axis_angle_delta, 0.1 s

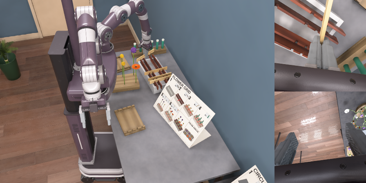R 103 -497 575, 5 -35 -94, 99 14 0, 94. L 345 502 163, -1 0 -100, -69 72 1, 5. Base. Camera 276 -1140 1442, 0 69 -72, 100 0 0

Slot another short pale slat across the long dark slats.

right position: 0.0 0.0 0.0
left position: 3.1 -2.9 -0.8; rotation: -0.01 -0.05 -1.00 9.0; gripper: 0.0
base: 0.0 0.0 0.0
